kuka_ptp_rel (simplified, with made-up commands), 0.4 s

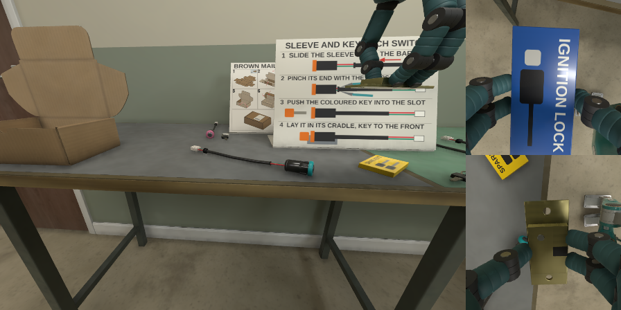R joints 109 83 -58 123 -71 98 68, 415 -226 966, 0 1 -100, -100 0 0, 28, tips 0 -18 145, 12 27 146, -12 27 145. L joints 130 134 -73 139 -66 93 -54, 311 389 1015, 26 -1 -97, 1 -100 1, 48, tips 0 32 145, 12 -33 146, -12 -32 146. Torso joints 379. Base. Head -4 20. Camera 188 -6 942, 94 -6 -34, -7 -100 0

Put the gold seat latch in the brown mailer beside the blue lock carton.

R: PTP_REL {A1 0.03, A2 -0.13, A3 -0.04, A4 -0.10, A5 -0.04, A6 0.04, A7 0.03}
R: GRIP(13.1)
L: PTP_REL {A1 -0.05, A2 -0.01, A3 -0.11, A4 -0.09, A5 -0.07, A6 -0.06, A7 -0.10}
L: GRIP(32.8)
SET_base({forward -1.2, left 70.7, turn_left -1.22})
